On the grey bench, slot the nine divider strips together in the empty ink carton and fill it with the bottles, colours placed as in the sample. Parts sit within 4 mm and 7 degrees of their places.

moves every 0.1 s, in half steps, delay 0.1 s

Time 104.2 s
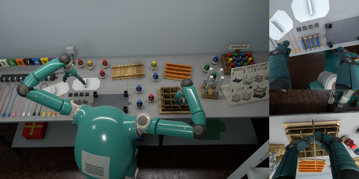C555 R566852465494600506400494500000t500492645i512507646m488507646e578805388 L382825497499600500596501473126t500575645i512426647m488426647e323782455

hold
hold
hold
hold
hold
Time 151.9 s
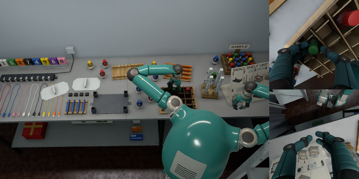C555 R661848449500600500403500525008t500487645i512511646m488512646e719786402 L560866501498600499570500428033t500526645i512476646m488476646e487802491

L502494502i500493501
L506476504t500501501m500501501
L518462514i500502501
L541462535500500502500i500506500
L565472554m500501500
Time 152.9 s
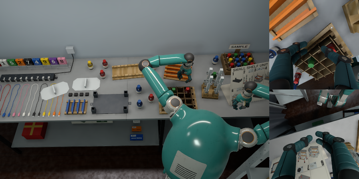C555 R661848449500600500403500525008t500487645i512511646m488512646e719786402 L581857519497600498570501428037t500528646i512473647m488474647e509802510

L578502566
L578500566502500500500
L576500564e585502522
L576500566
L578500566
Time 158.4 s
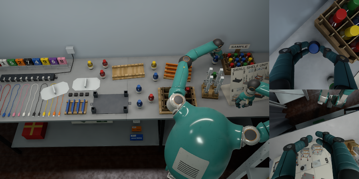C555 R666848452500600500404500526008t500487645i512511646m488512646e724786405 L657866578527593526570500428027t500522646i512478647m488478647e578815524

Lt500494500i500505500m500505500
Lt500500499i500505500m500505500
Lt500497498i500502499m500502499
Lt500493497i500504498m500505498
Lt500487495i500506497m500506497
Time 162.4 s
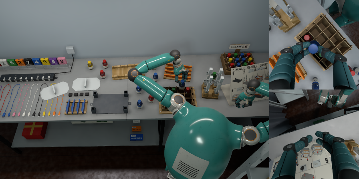C555 R666848452500600500404500526008t500487645i512511646m488512646e724786404 L572843502527593474429501430018t500517645i512482646m488482646e489801489

hold
hold
hold
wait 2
L500514498504500502500
L500526496506500502500
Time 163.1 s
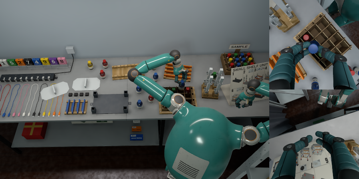C555 R666848452500600500404500526008t500487645i512511646m488512646e724786405 L572843502526593474429501430018t500517645i512482646m488482646e489801489

L500524496504500500500
L500516498
L500508500
hold
L500500500
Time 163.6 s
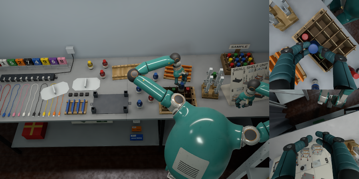C555 R666848452500600500404500526008t500487645i512511646m488512646e724786405 L572848501526594476429502430018t500517645i512482646m488482646e488800488

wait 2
L500504500
L500508500
L500510500
L500510500
L500510500
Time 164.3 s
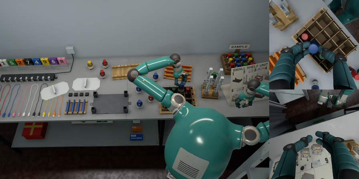C555 R666848452500600500404500526008t500487645i512511646m488512646e724786405 L572850501526594476429502430018t500517645i512482646m488482646e488800488

L500508500
L500504500
hold
hold
L498514500
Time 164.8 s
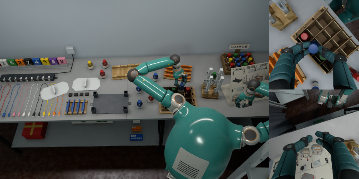C555 R666848452500600500404500526008t500487645i512511646m488512646e724786405 L572852501526594476429502430018t500517645i512482646m488482646e488800487

L498530500
L500536500
L500536500
L500536500
L500532500i500508498m500509497
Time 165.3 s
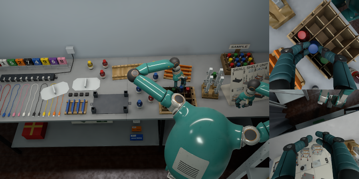C555 R666848452500600500404500526008t500487645i512511646m488512646e724786405 L572860501526594476428502430018t500517645i512482646m488482646e488800487

L500524500
L500516500
L500510500502500500500
hold
L498502500
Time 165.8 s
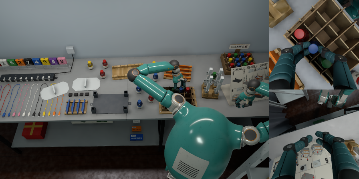C555 R666848452500600500404500526008t500487645i512511646m488512646e724786405 L572865501526594477429503430018t500517645i512482646m488483646e488800488

hold
hold
L500500500
hold
hold
hold
L500500500
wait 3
Lt500490497
Lt500495499i500504499m500504499
Lt500501500i500499500m500499500
Lt500501500i500498500m500498500
Lt500503500i500497500m500497500
Lt500504500i500496500m500496500
Lt500508500i500493500m500493500
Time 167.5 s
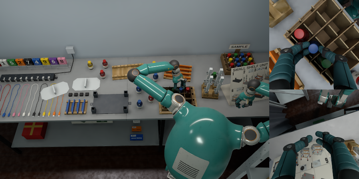C555 R666848452500600500404500526008t500487645i512511646m488512646e724786405 L572865501526594477429503430022t500519646i512480647m488481646e488800488

Li500495500
hold
hold
Lm500496501
L502488504
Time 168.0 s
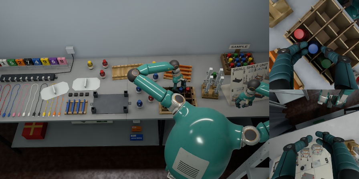C555 R666848452500600500404500526008t500487645i512511646m488512646e724786405 L572865501526594477429503430035t500527646i512474647m488476646e488800488

L506470510m500495501
L517462530500500502500m500499500
L532466559502498506500
L546478581504496508500m500502500
L550490589506494508500
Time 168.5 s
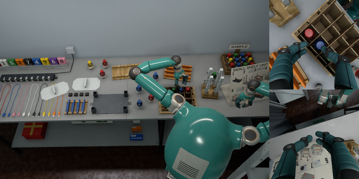C555 R666848452500600500404500527008t500487645i512511646m488512646e724786405 L576858508524594478429502430037t500527646i512474647m488473647e492801494

L552498589508492510500m500501500
L556500586508492510500
L566500582508494510500e586514564
L574500576510494510500
L582500564510492512500
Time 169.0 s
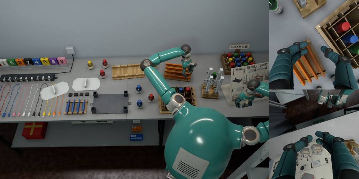C555 R666848452500600500404500526008t500487645i512511646m488512646e724786405 L591857532517597484433499425036t500527646i512474647m488474647e512807515

L589502550510492512500
L597500535512494510500
L602500517512494508500
L604500497510494508500e606494513
L605500481510494508500e606492505
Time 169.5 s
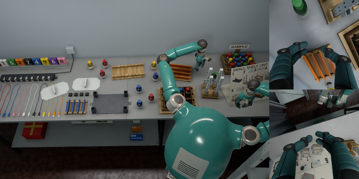C555 R666848452500600500404500526008t500487645i512511646m488512646e724786405 L616857545508599493438499421036t500527646i512474647m488474647e542810526

L595500471508494508500e596490497
L583500464508494506500e586492492
L563500468506496504500
L543500475504498502500
L522500487
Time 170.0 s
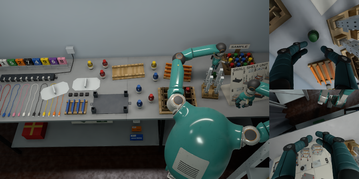C555 R666848452500600500404500526008t500487645i512511646m488512646e724786405 L640857538500600499443500418036t500527646i512474647m488474647e567808525

hold
L500500500500500500500
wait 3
L500500500
hold
hold
L502520500
